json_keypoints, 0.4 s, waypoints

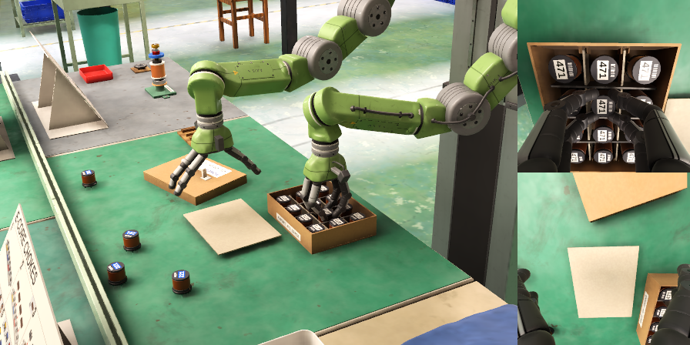R 634 -205 91, 0 1 -100, -99 12 0, 126, tips 18 -101 127, 18 102 129, -18 102 129, -18 -102 129. L 466 0 44, 0 0 -100, 98 -18 0, 12, tips 19 13 146, 18 -15 146, -18 -14 146, -18 13 146. Base. Camera 1313 1032 779, -49 -76 -43, -83 56 -5
{"right": {"points": [634.6, -205.3, 211.1, 706.8, -213.3, 90.8, 561.8, -195.9, 91.3], "thumb": [18.0, -101.0, 127.3], "index": [18.4, 101.8, 129.1], "middle": [-18.4, 102.3, 128.9], "ring": [-18.4, -102.1, 129.1]}, "left": {"points": [466.5, -0.6, 164.5, 481.7, -3.3, 44.4, 450.4, 2.3, 44.5], "thumb": [18.7, 13.1, 145.8], "index": [18.4, -14.7, 145.7], "middle": [-18.4, -13.5, 146.1], "ring": [-18.4, 12.9, 145.8]}, "base": [0.0, 0.0, 0.000]}

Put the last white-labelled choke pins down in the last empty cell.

{"right": {"points": [634.5, -205.2, 211.2, 706.6, -213.3, 91.0, 561.6, -195.9, 91.5], "thumb": [18.1, -94.8, 132.1], "index": [18.4, 94.2, 133.9], "middle": [-18.4, 95.3, 132.9], "ring": [-18.4, -96.1, 132.1]}, "left": {"points": [466.4, -0.7, 164.9, 482.7, -3.5, 44.8, 449.3, 2.5, 44.9], "thumb": [18.6, 14.2, 145.8], "index": [18.4, -15.7, 145.7], "middle": [-18.4, -14.6, 146.1], "ring": [-18.4, 14.0, 145.8]}}
